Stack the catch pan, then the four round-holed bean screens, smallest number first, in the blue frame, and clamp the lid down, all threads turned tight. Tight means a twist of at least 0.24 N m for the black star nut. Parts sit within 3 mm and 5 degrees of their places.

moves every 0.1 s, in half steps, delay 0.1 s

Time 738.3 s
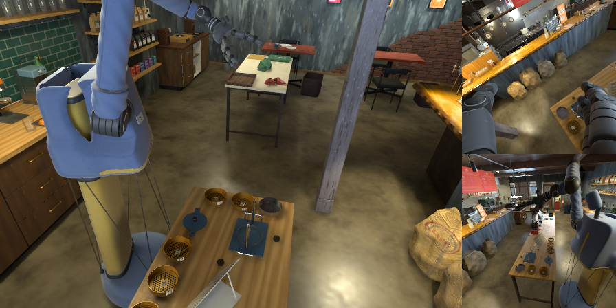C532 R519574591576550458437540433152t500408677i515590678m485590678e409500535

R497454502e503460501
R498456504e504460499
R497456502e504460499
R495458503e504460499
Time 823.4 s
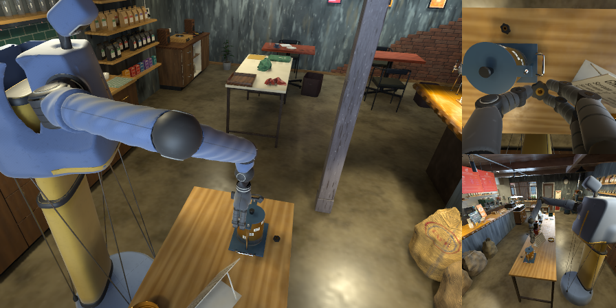C532 R521728482501600501481501402020t500478676i515522678m485519676e469582406

R533460525500424498500e504518501
R519474515500448500500e501532492
R507484507500472500500
R501492504500488500500i500485495m500493498
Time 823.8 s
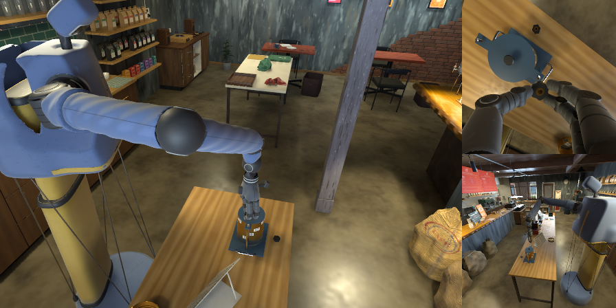C532 R527721486501600502530501405020t500478676i515522678m485519676e471581409

Rt500511496i500487496m500495499
Rt500509497i500489496m500497499
hold
hold
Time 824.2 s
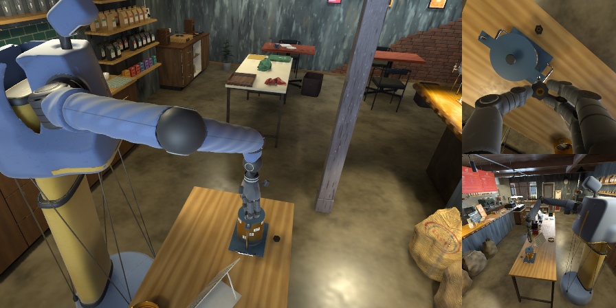C532 R527721486501600502533501406020t500478676i515522678m485519677e471581409

Rt500509497
hold
hold
R499516508498500498500
R502536512495500497500
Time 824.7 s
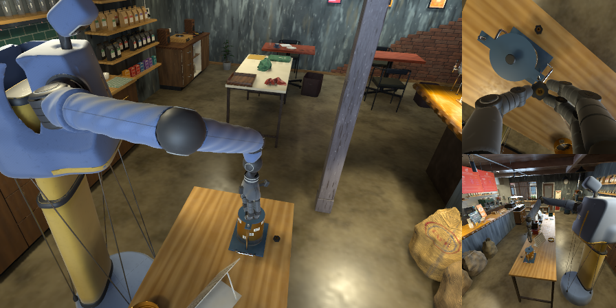C532 R527721486501600502533501406020t500478676i515522678m485519677e471581409

R499544508t500510497m500496499
R499540504
R496532501t500509497
R496522501
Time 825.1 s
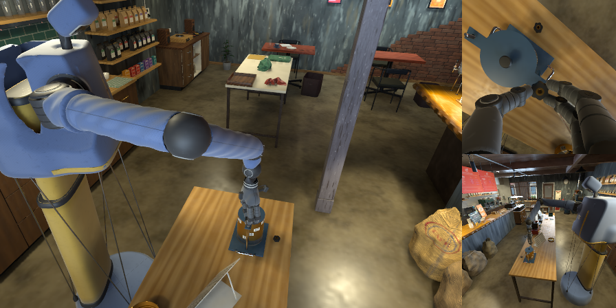C532 R528731487502600500533499406020t500478676i515522678m485519677e474586412

R496514501i500489497m500497499
R496508503
R499506504
R498506502t500508497
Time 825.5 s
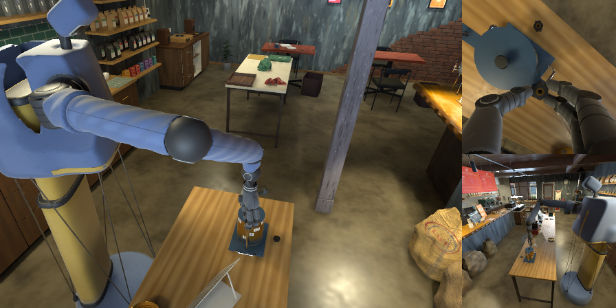C532 R528734487502600500533499406020t500478676i515523678m485519677e474589413

R498506502
R498506502
R496508503
R496506501
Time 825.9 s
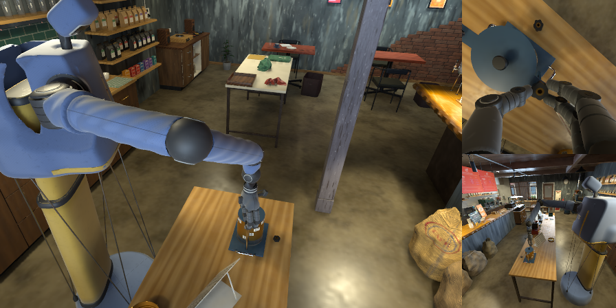C532 R528737487502600500533499406021t500478676i515522678m485519677e475591413

R496502503
Rt500510497i500488496m500496499
Rt500511496i500487495m500495498
Rt500513495i500486495m500494498
R496502503500506500500
R496502503500542500500i500486495m500494498
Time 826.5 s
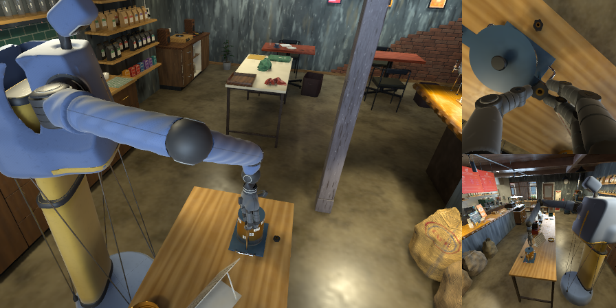C532 R528737487503600500533499406020t500478676i515522678m485519676e475591414

R496502503502580500500t500514495i500485495m500493498e496528490
R496500503502598500500
R496502503502602500500
R496502503502602500500
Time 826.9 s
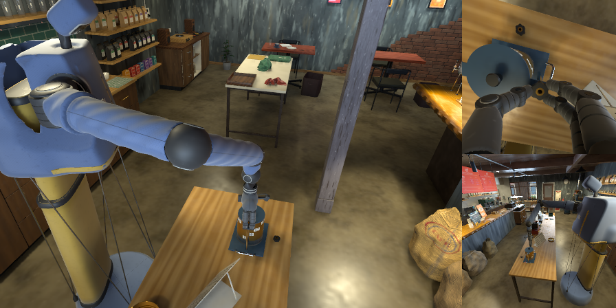C532 R528737487502600500486500401020t500478676i515522677m485519676e474595412

R496500503502602500500e494534489
R496500503502602498500
R497500505502602498500
R496500503502602500500
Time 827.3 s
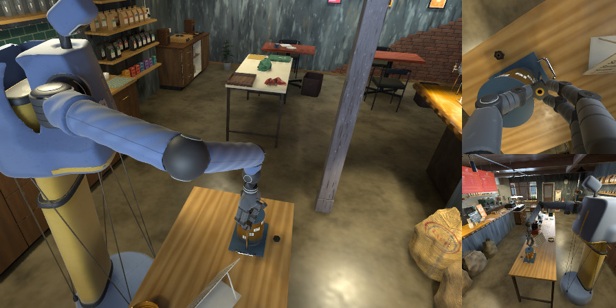C532 R528737487503600499417502445019t500478676i515522677m485518676e472603408

R496502503502602500500e495532493
R497502505502602500500
R497500505502602498500t500514495i500486495m500495498
R496500503502602498500e493530493
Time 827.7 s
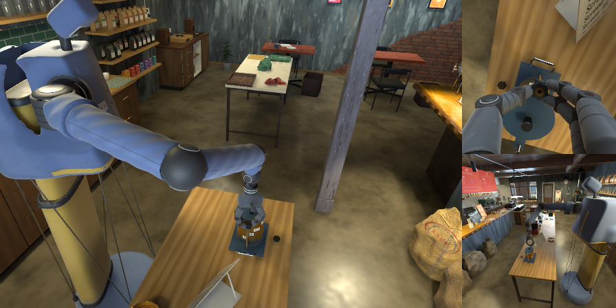C532 R529737487502600499400502507019t500477676i515522677m485517676e471607407

R496500503504602499500
R497500505504602499500e493524493
R496500503502602498500
R496500503502602500500
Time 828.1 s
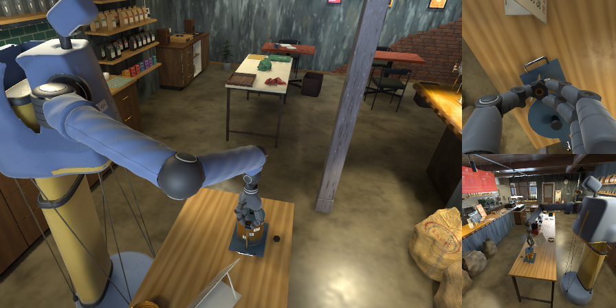C532 R529737487503600500432502573020t500477676i515521677m485517676e469612405

R496500503502604500500
R496500503502602500500e496526499
R496500503502600498500
R497500505502598498500
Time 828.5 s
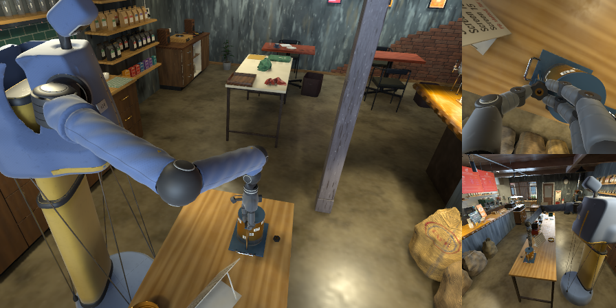C532 R529737487502600499500501600019t500477676i515521677m485517676e468617404

R496500503502598500500e493526497
R496500503502598500500
R497500505502598498500e493522497
R497500505502596498500
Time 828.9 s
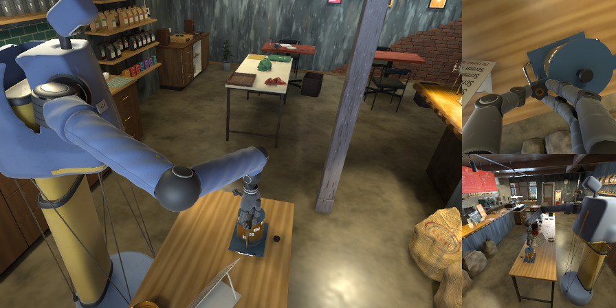C532 R528737487502600499573499568019t500477676i515521677m485518676e467623404

R497500505502596498500
R497500505504598497500t500515494e493518495
R497500505502584500500
R496500503502546500500
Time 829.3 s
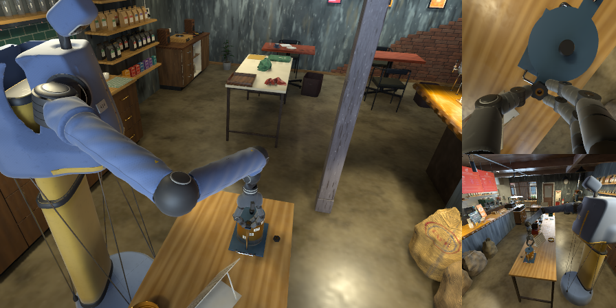C532 R528738487503600499600498505019t500478676i515522677m485518676e466626403

R499500504
R499500504500502498500t500516494i500484495m500493498
hold
hold
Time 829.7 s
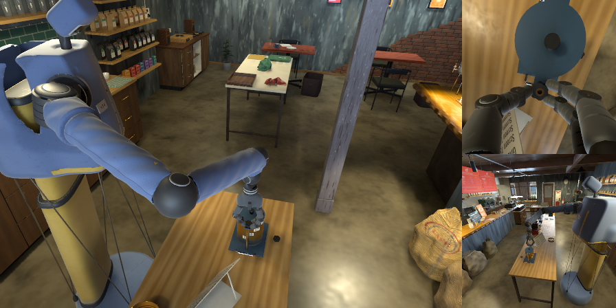C532 R528738487502600500600498493019t500478676i515522677m485518676e465627403

R499504504t500510496i500490497m500496498
R499506506500498500500t500502500i500498500m500499500e507490507
R499508506t500499500i500501500m500501500e510484509
R499506506500490500500t500498500i500503500m500503500e507488507
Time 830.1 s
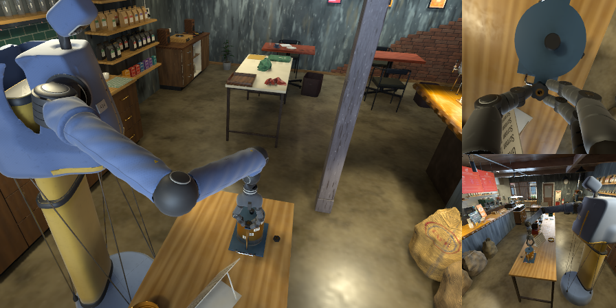C532 R528738487503600499600497493021t500477676i515522677m485518676e466625403

R499504506500456500500t500497500i500504500m500504500e505488503
R499498504498420500500m500503500
R497494505498402500500m500502500
R494496513500398502500t500500499e507480505
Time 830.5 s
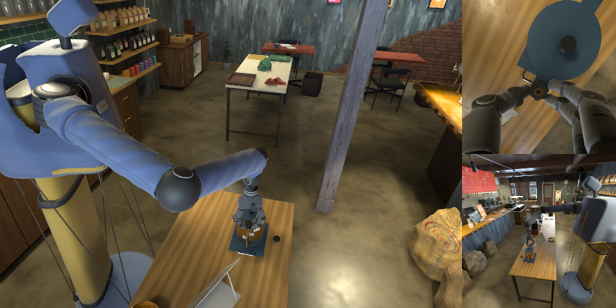C532 R529739485503600498595498531030t500473676i515528678m485522676e467622404

R489498520500396502500e510478509
R485500521498394502500i500498500e510482511
R495500505496396503500e507482507
R498500500496398503500
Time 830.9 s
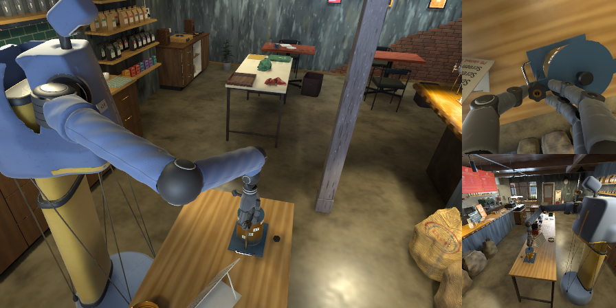C532 R528739488503600499539499592031t500471676i515526677m485523676e469616405

R500500498498398502500
R500500498498398500500t500503500e507476507
R498500500498400500500t500504500
R496500503498400500500i500501501
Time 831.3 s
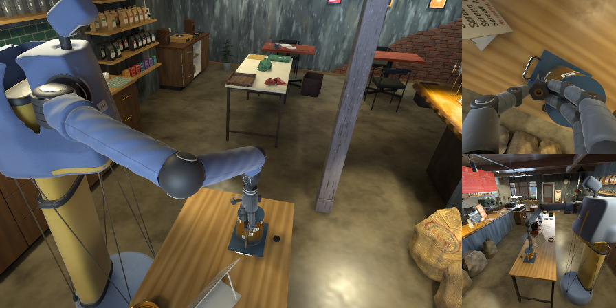C532 R528739487503600500466501594028t500473676i515526677m485522676e470611406

R496498503498400500500t500501500i500500501e508478509
R498498502498404500500t500499500m500502501e505488507
R498496500496408501500i500499500
R496498501498410500500
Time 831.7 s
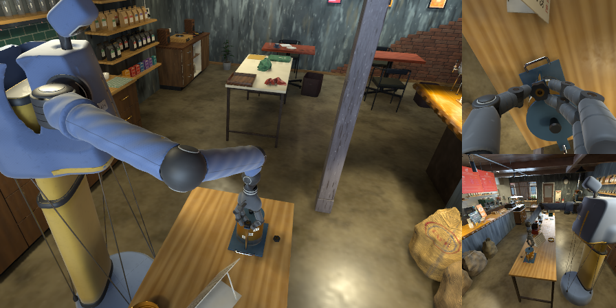C532 R528739487502600500417502556028t500474676i515526678m485522676e471607407

R496498503498406500500m500502501
R498498500498402500500m500503502
R498496502498400500500t500499500i500501500m500503501e508474513
R498496502498400500500t500498500m500503501
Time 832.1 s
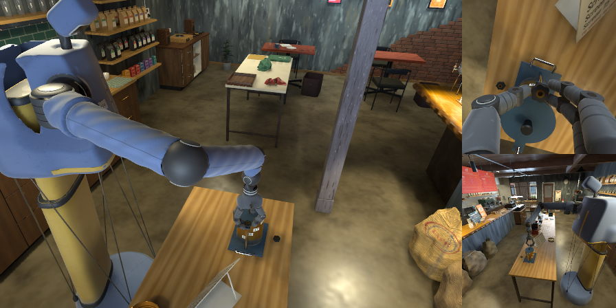C532 R528739487502600500401502488029t500473676i515526678m485524677e472604408

R498494502498400500500
R496498503498400500500i500501500m500502500e509474515
R497498505498400500500t500498501
R495498509498400502500t500496502m500501500
